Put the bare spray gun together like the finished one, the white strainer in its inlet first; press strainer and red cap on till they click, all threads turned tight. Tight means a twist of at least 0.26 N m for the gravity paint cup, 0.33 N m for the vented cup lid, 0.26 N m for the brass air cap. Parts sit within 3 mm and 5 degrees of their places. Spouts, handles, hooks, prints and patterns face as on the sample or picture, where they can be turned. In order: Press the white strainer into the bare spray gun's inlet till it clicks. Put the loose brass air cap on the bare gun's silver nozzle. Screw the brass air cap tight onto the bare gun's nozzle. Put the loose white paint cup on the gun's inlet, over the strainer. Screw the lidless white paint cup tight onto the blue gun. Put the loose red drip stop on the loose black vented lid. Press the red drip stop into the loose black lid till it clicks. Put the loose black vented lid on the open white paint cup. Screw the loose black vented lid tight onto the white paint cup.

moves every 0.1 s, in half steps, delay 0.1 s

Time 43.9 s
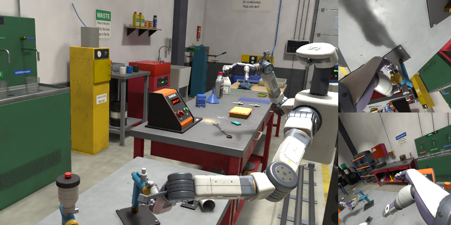C514 R588546658455543422411469534096t515488623i521606624m504606625r487607622l472604602e675596723 L492626490454500589496400498030t515477624i524432625m506432625r490460565l479461559e591607476

L502500499455498588500t501479494i499511497m500511496r500500497l501500497
L502500499454498591500r500500497
L501498497452500591500r500500497l500500498
L500498500452500591500i498511497r500500497l500500498
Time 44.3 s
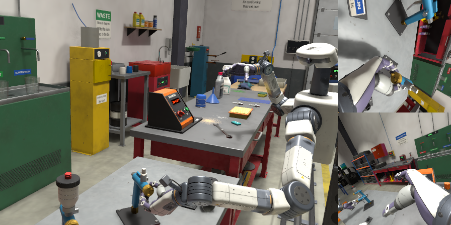C514 R588546658455543422411469534096t515488623i521606624m504606625r487607622l472604602e675596723 L492626490454500589553420527028t516475624i524433625m507433625r490460561l479461555e606623478

L500500500455500590500
L502500499455500590500r500499497l500499498
L502500499457500587500
L500500500457500587500
